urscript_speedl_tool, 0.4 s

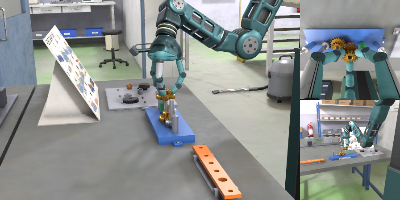R 39 317 1203, 0 100 0, 37 0 93, 26, tips 0 -21 152, 19 11 152, -19 11 152. Camera 429, -1 28 96, 100 2 0

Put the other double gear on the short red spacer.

speedl(in_tool([-0.001, 0.001, 0.066, 0.00, 0.00, 0.00]), a=5)
rq_move(236)
set_thumb([0.000, 0.000, 0.000])
set_index([0.000, 0.000, -0.002])
set_middle([-0.003, -0.001, 0.000])
